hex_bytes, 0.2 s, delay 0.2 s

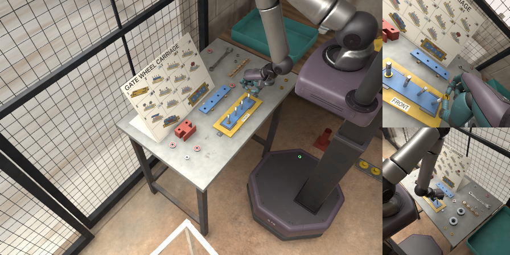R 209 995 911, 0 100 0, -76 0 65, 5, tips 18 33 106, 18 60 108, 6 45 63, -10 43 56, -22 42 51. Base. Camera 1883, -5 81 59, 100 6 0

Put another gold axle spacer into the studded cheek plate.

80180186F800800800FFF800800800800800800800800800800800800800800800800800800
